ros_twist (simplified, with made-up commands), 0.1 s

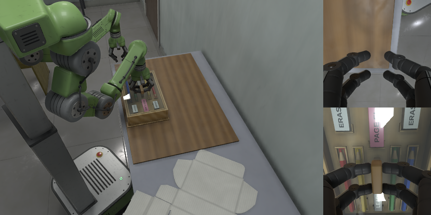R 393 -109 91, 0 -1 -100, -87 50 0, 11, tips 19 -13 129, 18 13 130, -18 13 130, -18 -13 130. L 478 196 91, 0 0 -100, -86 50 0, 21, tips 19 19 146, 18 -19 147, -18 -18 146, -18 19 146. Base. Camera -159 -833 964, 46 48 -74, 72 -69 0

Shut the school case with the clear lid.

right_twist: {linear: {x: 0.001, y: 0.008, z: -0.006}, angular: {x: 0.00, y: 0.00, z: 0.00}}
right_gripper: {position: 0.000}
right_thumb: {thumb_x: 0.000, thumb_y: 0.000, thumb_z: 0.000}
right_index: {index_x: 0.000, index_y: 0.000, index_z: 0.000}
right_middle: {middle_x: 0.000, middle_y: 0.000, middle_z: 0.000}
right_ring: {ring_x: 0.000, ring_y: 0.000, ring_z: 0.000}
left_twist: {linear: {x: 0.000, y: 0.000, z: 0.000}, angular: {x: 0.00, y: 0.00, z: 0.00}}
left_gripper: {position: 0.021}
left_thumb: {thumb_x: 0.000, thumb_y: 0.000, thumb_z: 0.000}
left_index: {index_x: 0.000, index_y: 0.000, index_z: 0.000}
left_middle: {middle_x: 0.000, middle_y: 0.000, middle_z: 0.000}
left_ring: {ring_x: 0.000, ring_y: 0.000, ring_z: 0.000}
cmd_vel: {linear: {x: 0.000, y: 0.000}, angular: {z: 0.00}}
